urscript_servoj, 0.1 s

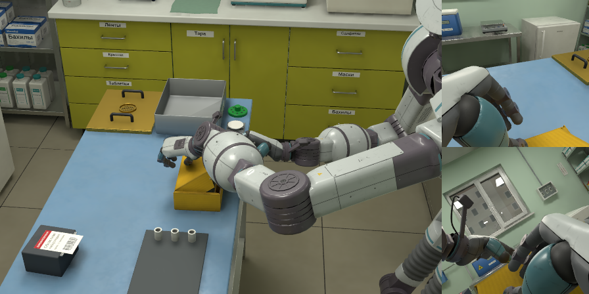R joints 12 34 -27 123 -47 -32 135, 635 -115 139, 72 65 -23, 68 -62 39, 24, tips 21 36 153, 30 80 155, 6 79 154. L joints 91 25 -94 89 42 -42 92, 804 -131 113, 3 -50 -87, -100 3 -6, 23, tips 22 -37 153, 30 -80 155, 6 -81 155. Torso joints 533. Base. Camera 511 1496 1247, 8 -83 -55, -100 -10 0
servoj([0.2178, 0.5848, -0.4790, 2.1399, -0.8168, -0.5567, 2.3549]) # right
rq_move(204) # right
set_thumb([0.021, 0.036, 0.153]) # right
set_index([0.030, 0.080, 0.155]) # right
set_middle([0.006, 0.079, 0.154]) # right
servoj([1.5969, 0.4337, -1.6440, 1.5455, 0.7347, -0.7287, 1.6022]) # left
rq_move(205) # left
set_thumb([0.022, -0.037, 0.153]) # left
set_index([0.030, -0.080, 0.155]) # left
set_middle([0.006, -0.081, 0.155]) # left
set_torso([0.533])
set_base([0.000, 0.000, 0.0000])

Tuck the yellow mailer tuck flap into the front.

servoj([0.2339, 0.5646, -0.4805, 2.0989, -0.8305, -0.5350, 2.3654]) # right
rq_move(203) # right
set_middle([0.006, 0.080, 0.154]) # right
servoj([1.5896, 0.4378, -1.6421, 1.5581, 0.7080, -0.7328, 1.6168]) # left
rq_move(196) # left
set_thumb([0.021, -0.033, 0.154]) # left
set_index([0.030, -0.081, 0.155]) # left
set_middle([0.006, -0.081, 0.154]) # left
set_base([0.000, 0.000, 0.0001])
